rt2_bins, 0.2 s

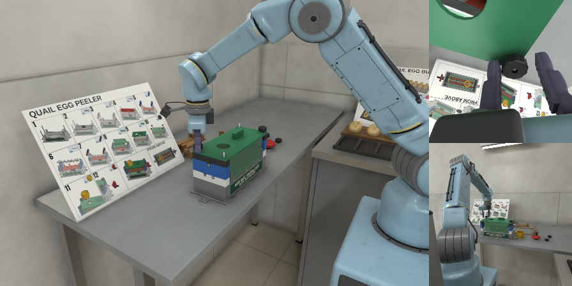R 592 121 150, 0 0 -100, -56 83 0, 36. Base. Camera 109 755 474, 52 -77 -38, -83 -56 0

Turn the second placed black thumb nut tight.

0 132 132 128 128 128 215 128 128 128 128
